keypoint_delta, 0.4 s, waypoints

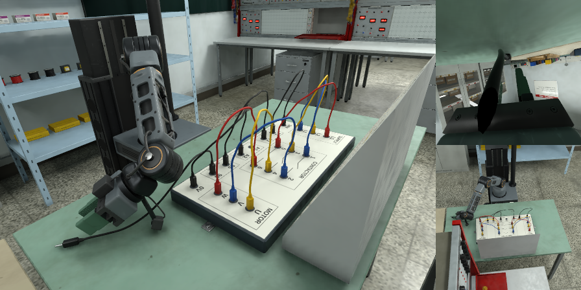R -281 377 422, -82 52 -24, 29 1 -96, 28. Base. Camera 431, -2 46 89, 100 5 0

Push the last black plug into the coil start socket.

R500506501498495495499495496 B500500500
